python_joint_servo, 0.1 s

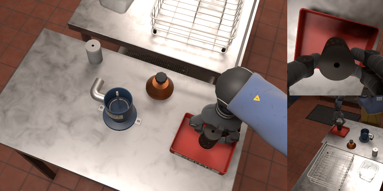R joints 31 129 -34 137 -66 23 -117, 330 -612 991, 0 0 -100, -54 -84 0, 45, tips 0 -34 176, 15 34 178, -15 34 178. Torso joints 574. Camera 87 -288 1918, 42 -16 -90, -31 -95 2
arm.servo_j([0.535, 2.255, -0.599, 2.397, -1.160, 0.408, -2.034])
arm.gripper.move(0.045)
arm.move_thumb(0.000, -0.034, 0.176)
arm.move_index(0.015, 0.034, 0.178)
arm.move_middle(-0.015, 0.034, 0.178)
torso.move(0.574)

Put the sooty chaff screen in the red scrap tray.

arm.servo_j([0.530, 2.227, -0.634, 2.407, -1.145, 0.356, -2.026])
arm.gripper.move(0.031)
arm.move_thumb(0.000, -0.006, 0.166)
arm.move_index(0.015, 0.013, 0.172)
arm.move_middle(-0.015, 0.012, 0.172)
